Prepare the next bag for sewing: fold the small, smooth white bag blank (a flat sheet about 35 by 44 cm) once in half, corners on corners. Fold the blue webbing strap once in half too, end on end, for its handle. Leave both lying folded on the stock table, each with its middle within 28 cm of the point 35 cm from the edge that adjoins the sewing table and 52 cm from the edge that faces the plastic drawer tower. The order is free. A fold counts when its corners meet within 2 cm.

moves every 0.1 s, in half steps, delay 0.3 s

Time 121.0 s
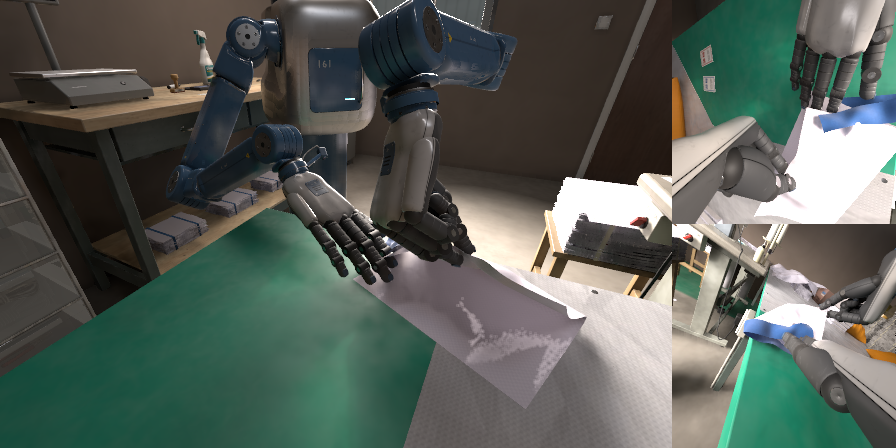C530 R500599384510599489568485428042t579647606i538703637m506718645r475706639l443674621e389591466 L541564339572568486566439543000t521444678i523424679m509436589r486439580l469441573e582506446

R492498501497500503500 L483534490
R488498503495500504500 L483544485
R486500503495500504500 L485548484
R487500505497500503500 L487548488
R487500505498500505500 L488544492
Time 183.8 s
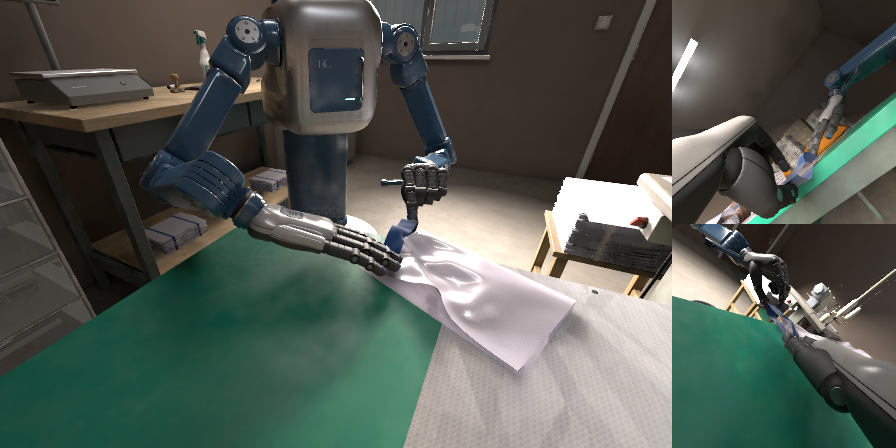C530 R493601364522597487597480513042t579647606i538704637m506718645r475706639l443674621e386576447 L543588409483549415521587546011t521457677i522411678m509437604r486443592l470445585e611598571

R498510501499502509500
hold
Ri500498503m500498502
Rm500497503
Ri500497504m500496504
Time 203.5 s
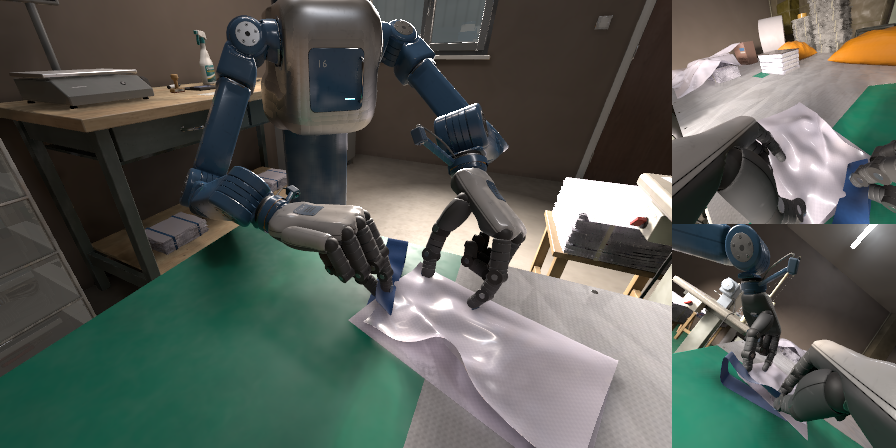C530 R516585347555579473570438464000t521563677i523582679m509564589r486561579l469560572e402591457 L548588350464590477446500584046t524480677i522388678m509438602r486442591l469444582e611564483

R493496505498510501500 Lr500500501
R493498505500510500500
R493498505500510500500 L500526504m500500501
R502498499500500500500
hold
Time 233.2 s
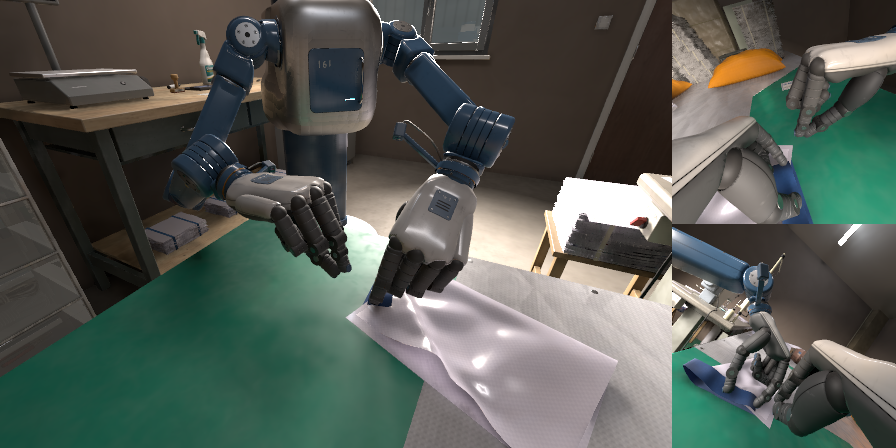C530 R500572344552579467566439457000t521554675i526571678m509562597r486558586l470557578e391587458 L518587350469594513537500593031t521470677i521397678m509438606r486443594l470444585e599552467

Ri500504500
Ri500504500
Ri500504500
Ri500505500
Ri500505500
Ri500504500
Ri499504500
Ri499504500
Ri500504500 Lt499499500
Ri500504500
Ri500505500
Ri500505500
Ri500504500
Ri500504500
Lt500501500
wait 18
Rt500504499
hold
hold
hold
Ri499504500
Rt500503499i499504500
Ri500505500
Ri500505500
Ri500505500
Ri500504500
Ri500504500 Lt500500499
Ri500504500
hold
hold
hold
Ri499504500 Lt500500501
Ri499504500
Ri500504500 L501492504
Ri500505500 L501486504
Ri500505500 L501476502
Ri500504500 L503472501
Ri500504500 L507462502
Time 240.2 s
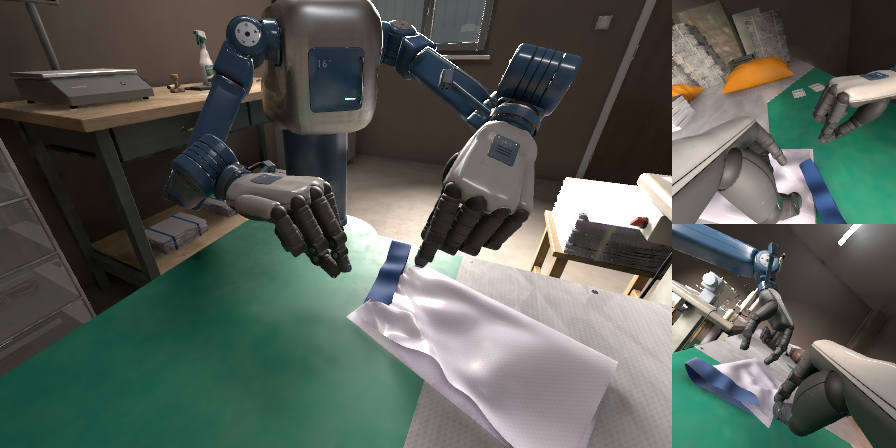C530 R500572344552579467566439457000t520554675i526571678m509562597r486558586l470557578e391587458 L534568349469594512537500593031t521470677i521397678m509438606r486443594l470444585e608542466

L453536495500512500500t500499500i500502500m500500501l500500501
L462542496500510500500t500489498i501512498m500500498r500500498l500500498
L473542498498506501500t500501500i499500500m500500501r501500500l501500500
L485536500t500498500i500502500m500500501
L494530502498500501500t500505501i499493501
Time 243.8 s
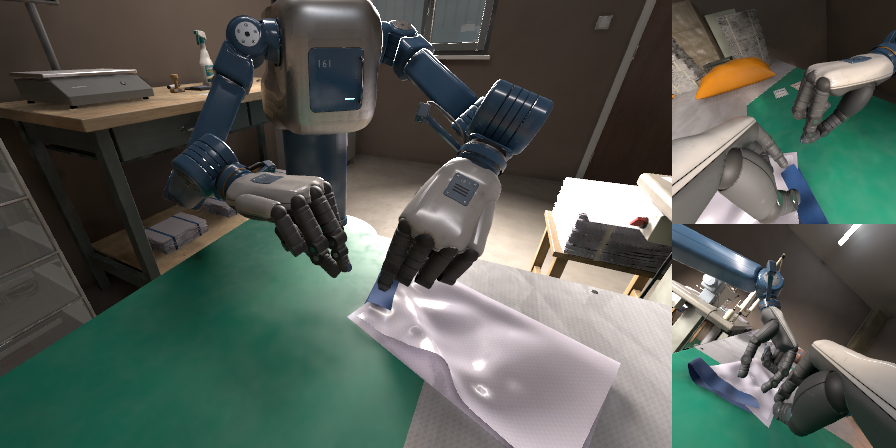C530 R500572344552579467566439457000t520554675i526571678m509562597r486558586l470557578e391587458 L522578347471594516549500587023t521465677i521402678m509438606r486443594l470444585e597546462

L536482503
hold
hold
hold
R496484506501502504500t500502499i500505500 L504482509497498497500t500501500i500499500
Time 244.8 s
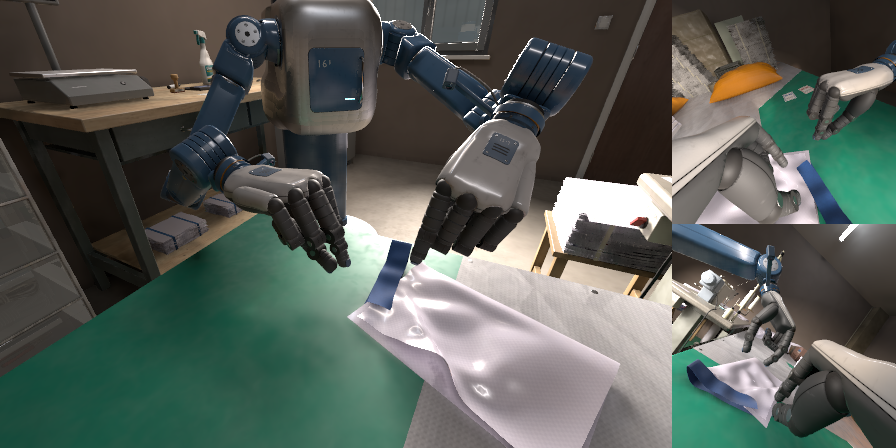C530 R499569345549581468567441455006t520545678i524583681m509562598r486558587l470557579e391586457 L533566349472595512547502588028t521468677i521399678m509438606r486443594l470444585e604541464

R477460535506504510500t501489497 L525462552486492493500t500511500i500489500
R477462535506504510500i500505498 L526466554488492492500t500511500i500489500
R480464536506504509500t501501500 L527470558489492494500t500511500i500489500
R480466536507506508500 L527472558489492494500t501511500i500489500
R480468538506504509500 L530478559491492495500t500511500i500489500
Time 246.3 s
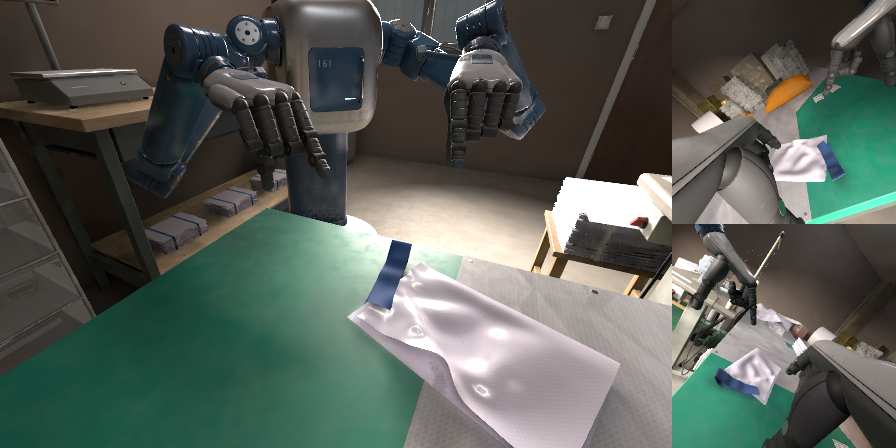C530 R481545371529592474568461438097t522484675i522643678m509562605r486557593l470555585e375574453 L553545387492597475529526592099t521515675i521352676m509438606r486443594l470444585e639545496

R499498503
L501498502
hold
R501496504
hold
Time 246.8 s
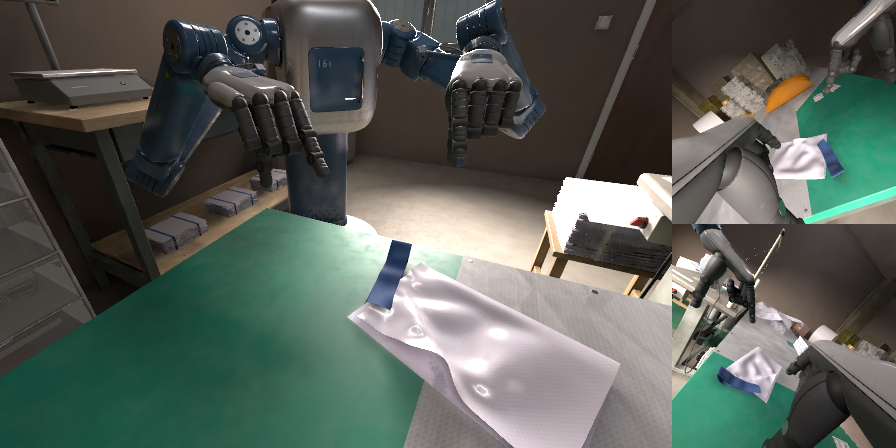C530 R480545372528593475569463438097t522484675i521643678m509562605r486557593l470555585e375573452 L554545388492597475529526592099t521515675i521352676m509438606r486443594l470444585e640545498

R500496504
hold
hold
hold
hold
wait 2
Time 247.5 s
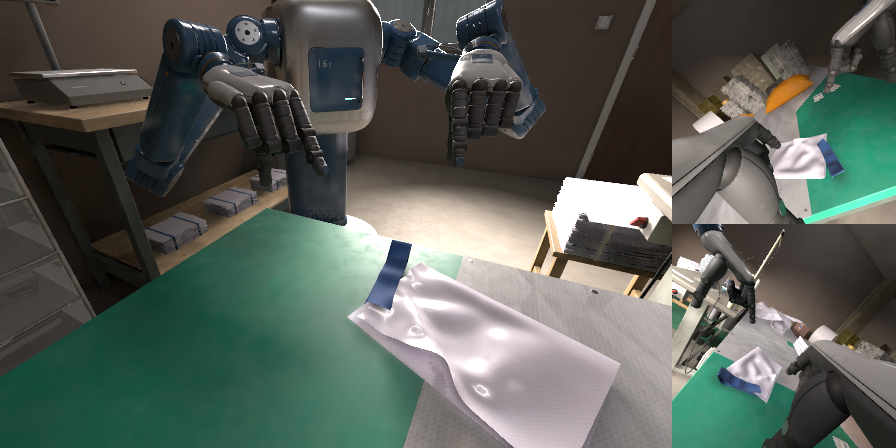C530 R480545372528593475569463438097t522484675i521643678m509562605r486557593l470555585e374573453 L554545388492597475529526592099t521515675i521352676m509438606r486443594l470444585e640545498

hold
hold
hold
hold
hold
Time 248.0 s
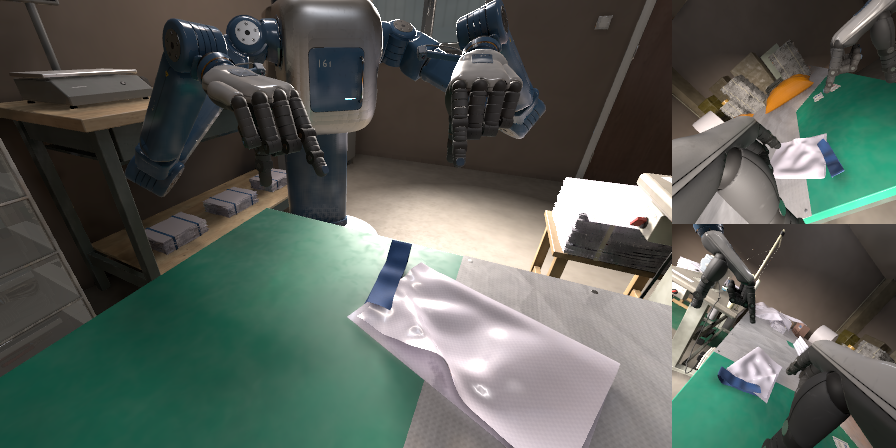C530 R480545372528593475569463438097t522484675i521643678m509562605r486557593l470555585e374573453 L554545388492597475529526592099t521515675i521352676m509438606r486443594l470444585e640545498

hold
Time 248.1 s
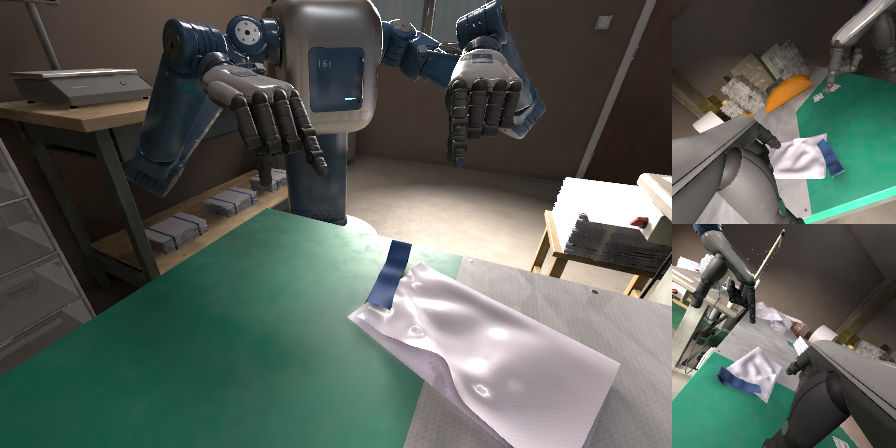C530 R480545372528593475569463438097t522484675i521643678m509562605r486557593l470555585e374573453 L554545388492597475529526592099t521515675i521352676m509438606r486443594l470444585e640545498

hold
hold
hold
hold
hold
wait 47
done
